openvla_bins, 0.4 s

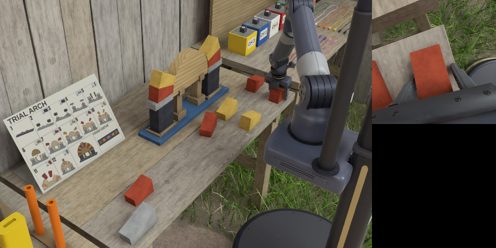R 444 -141 2199, 15 66 74, 79 37 -49, 69. Base. Camera 1197, 1 -81 -59

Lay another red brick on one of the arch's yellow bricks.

128 128 128 128 128 128 95 128 128 128
